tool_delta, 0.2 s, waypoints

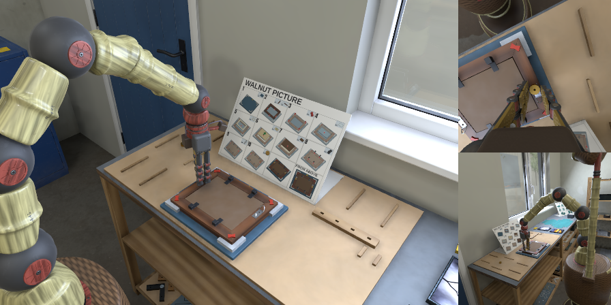R -104 741 910, 0 100 0, -43 0 90, 29. Camera 1597, -1 58 81, 100 2 0

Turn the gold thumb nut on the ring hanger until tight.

R500500500500500512487
